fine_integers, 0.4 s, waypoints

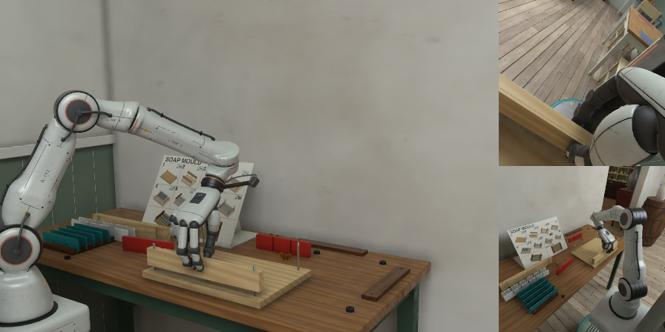R 388 -312 81, -2 -1 -100, -100 1 2, 18, tips 22 48 176, 34 87 178, 10 87 178, -15 61 79, -31 60 72. Base. Camera -674 -1200 558, 81 56 -16, 56 -83 -2
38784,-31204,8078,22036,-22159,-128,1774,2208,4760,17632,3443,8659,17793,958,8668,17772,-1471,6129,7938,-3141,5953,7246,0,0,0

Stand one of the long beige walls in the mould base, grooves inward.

38766,-31189,6476,22054,-22164,-100,275,2652,7967,16428,3086,7078,17278,830,7085,17070,-1505,6178,7897,-3074,5943,7248,-1,13,2
